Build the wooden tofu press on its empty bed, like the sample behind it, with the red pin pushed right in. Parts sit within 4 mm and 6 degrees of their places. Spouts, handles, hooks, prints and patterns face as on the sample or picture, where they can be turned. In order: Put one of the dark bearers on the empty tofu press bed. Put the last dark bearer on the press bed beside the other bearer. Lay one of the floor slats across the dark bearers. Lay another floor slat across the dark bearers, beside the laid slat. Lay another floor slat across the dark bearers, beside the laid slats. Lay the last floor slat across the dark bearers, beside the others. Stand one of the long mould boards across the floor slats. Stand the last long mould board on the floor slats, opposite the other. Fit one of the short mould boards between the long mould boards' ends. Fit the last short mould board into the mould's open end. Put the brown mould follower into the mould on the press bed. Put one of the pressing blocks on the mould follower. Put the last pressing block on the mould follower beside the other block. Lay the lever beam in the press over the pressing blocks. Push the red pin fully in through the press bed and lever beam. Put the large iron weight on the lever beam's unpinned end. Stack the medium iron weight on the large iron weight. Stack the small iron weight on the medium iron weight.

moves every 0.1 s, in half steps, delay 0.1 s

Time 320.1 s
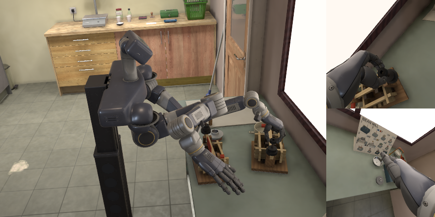C528 R531691463499600501587502450028t556604574i527641600m504653602r482644597l460621587e541655537 L619727573501600502403500524025t515473624i524434625m506434625r490457556l478459551e524707595

L498514504
L498520502
L498522502
L498522502
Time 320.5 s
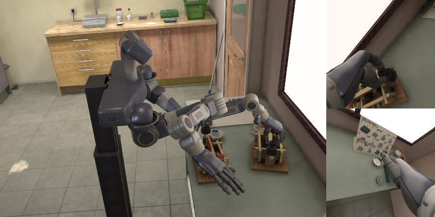C528 R531691463499600501587502450028t556604574i527641600m504653602r482644597l460621587e541655537 L619731573501600502403500524025t515473624i524434625m506434625r490457556l478459551e523708594

L498518504
L498512504
L498506502
hold
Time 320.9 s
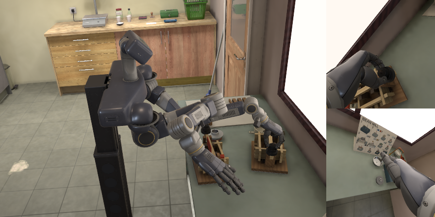C528 R531691463499600501587502450028t556604574i527641600m504653602r482644597l460621587e541655537 L619735574501600502403500524025t515473624i524434625m506434625r490457556l478459551e522710595

L496500502
hold
hold
hold
hold
